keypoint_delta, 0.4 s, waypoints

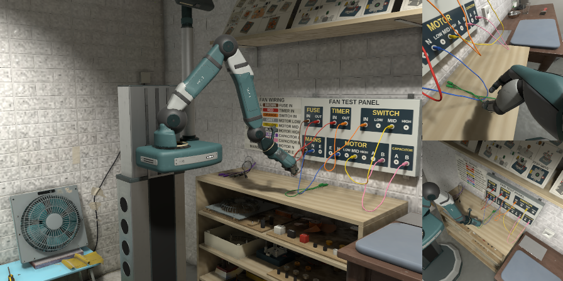R 331 347 1575, 31 68 66, 68 32 -66, 14, tips 15 26 125, 15 67 126, 7 44 74. Base. Camera 457, 0 14 99, 100 1 0

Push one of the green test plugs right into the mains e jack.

R496534522474531474495516482t500499500i500500500m500500500 B500500500
